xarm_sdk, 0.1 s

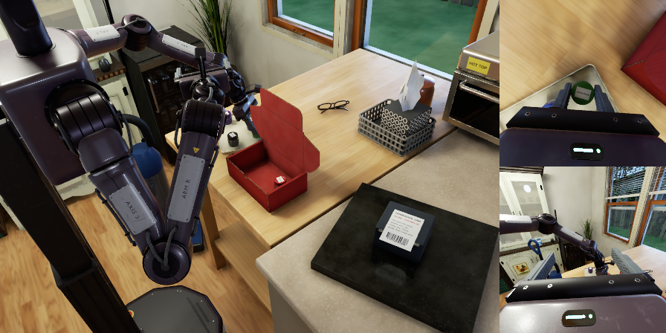R 394 -78 463, 42 91 -7, 91 -42 3, 110. L 651 114 57, 24 -35 -90, -83 -56 0, 43. Base. Camera 28 -921 887, 37 67 -64, 83 -55 -10
right.set_servo_cartesian([393.6, -77.8, 463.0, 154.4, -85.5, 90.9])
right.set_gripper_position(850)
left.set_servo_cartesian([651.2, 113.7, 56.9, 179.9, -25.3, -55.6])
left.set_gripper_position(334)
base.move(0.0, 0.0, 0.0)

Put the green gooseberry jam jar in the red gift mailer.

right.set_servo_cartesian([393.0, -77.8, 463.2, 153.2, -85.4, 92.1])
left.set_servo_cartesian([640.7, 115.4, 103.9, 179.9, -25.3, -54.1])
left.set_gripper_position(252)
base.move(0.0, -0.1, 0.0)
